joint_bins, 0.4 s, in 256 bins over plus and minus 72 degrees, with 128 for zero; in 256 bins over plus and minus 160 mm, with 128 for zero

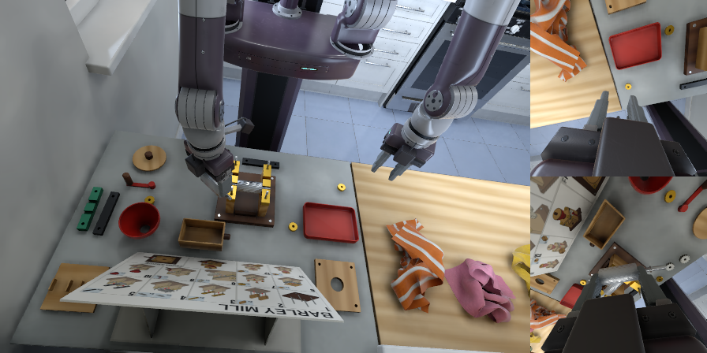R joints -4 32 32 81 8 38 38, 481 -137 187, -4 8 -100, -64 -76 -4, 66. L joints 14 40 -8 124 1 24 -40, 410 277 218, 0 0 -100, -42 -91 0, 36. Torso joints 773. Base. Camera 811 -82 716, -56 10 -83, -5 99 15

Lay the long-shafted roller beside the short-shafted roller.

116 118 133 139 123 120 115 150 128 128 128 128 128 128 128 97 128 128 128 128
